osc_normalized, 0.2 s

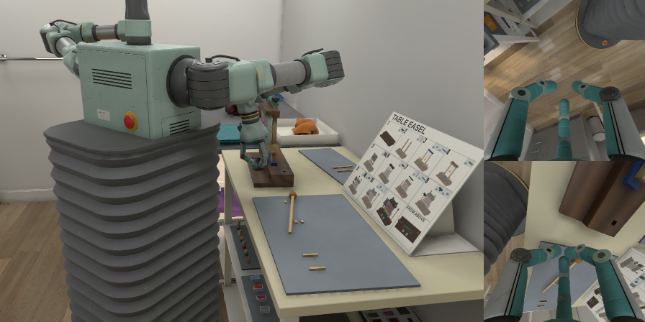R 398 -130 103, 10 -20 -97, 54 -81 23, 6, tips 0 -14 143, 8 4 141, -9 5 141. L 318 350 280, 0 0 -100, -71 -71 0, 29, tips 0 22 147, 19 -11 147, -20 -11 147. Base. Camera -693 -838 571, 77 55 -33, 59 -81 2

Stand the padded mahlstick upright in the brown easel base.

[-0.128, -0.320, -0.011, 0.086, 0.051, -0.061, 0.66, 0.000, -0.048, 0.023, 0.065, 0.036, 0.035, -0.061, 0.036, 0.030, 0.000, 0.000, 0.000, 0.000, 0.000, 0.000, 0.59, 0.000, 0.000, 0.000, 0.000, 0.000, 0.000, 0.000, 0.000, 0.000, 0.000, 0.000, 0.000]
